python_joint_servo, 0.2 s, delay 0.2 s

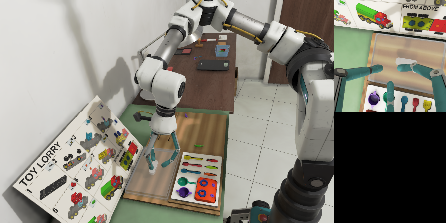R joints 123 11 -115 99 -77 57 11, 504 132 106, 20 17 -96, -29 -93 -22, 36, tips 0 -24 199, 21 12 200, -21 12 199. Torso joints 256. Camera 255 610 699, 30 -76 -58, -95 -30 -9
arm.servo_j([2.152, 0.184, -2.013, 1.728, -1.350, 0.987, 0.197])
arm.gripper.move(0.036)
arm.move_thumb(0.000, -0.024, 0.199)
arm.move_index(0.021, 0.012, 0.200)
arm.move_middle(-0.021, 0.012, 0.199)
torso.move(0.256)

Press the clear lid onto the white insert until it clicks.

arm.servo_j([2.036, 0.101, -1.979, 1.407, -1.167, 1.270, -0.430])
arm.move_thumb(0.000, -0.025, 0.199)
arm.move_index(0.022, 0.012, 0.200)
